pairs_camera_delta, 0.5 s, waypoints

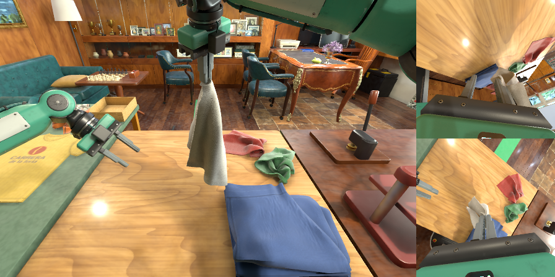R -6 -156 477, 0 62 79, 71 -55 43, 4. L -227 51 554, 68 62 39, 46 -78 43, 42. Base. Head 0 32. Camera 1321, 0 -85 -53

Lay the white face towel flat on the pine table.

R: position x=+0 y=+0 z=+0 rotation rx=+0.1 ry=+21.0 rz=+26.6 grip=-2 | L: position x=+31 y=-4 z=+8 rotation rx=-16.1 ry=-3.5 rz=-17.5 grip=-1 | base forward=+0 left=+0 turn_left=+0.0
